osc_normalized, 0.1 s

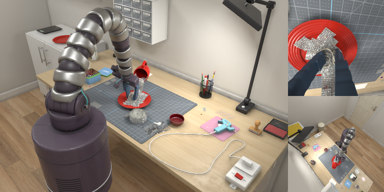R 585 -205 788, 31 -4 -95, 48 87 12, 32. Camera -802 -296 1665, 84 0 -54, -1 -100 -1

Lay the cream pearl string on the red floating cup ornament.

[0.002, 0.002, 0.000, -0.037, 0.024, -0.011, 0.21]
